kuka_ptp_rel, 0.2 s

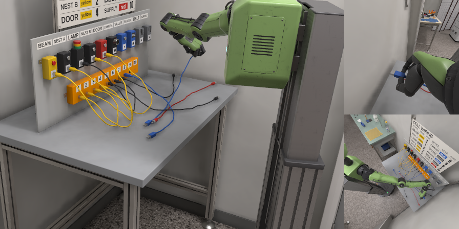R joints 40 61 27 -103 155, 234 -773 152, -13 -50 -85, -94 33 -5, 4, tips 18 34 106, 19 60 108, 7 45 62, -10 43 55. Torso joints 768. Base. Camera 200 1167 676, 6 -92 -40, -99 -9 6

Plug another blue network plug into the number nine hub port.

PTP_REL {A1 0.13, A2 -0.15, A3 -0.23, A4 0.31, A5 0.11}
GRIP(0.0)
SET_torso({t1 9.6})
